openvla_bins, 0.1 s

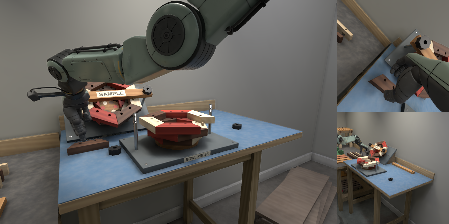R -307 77 664, 17 94 31, -50 -19 85, 57, tips 20 18 148, 31 94 150, 9 94 150, -13 49 79. Base. Camera 281, -1 -98 -22

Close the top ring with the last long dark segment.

128 135 129 128 128 128 125 128 128 128 128 128 128 128 128 128 128 128 128 128 128 128
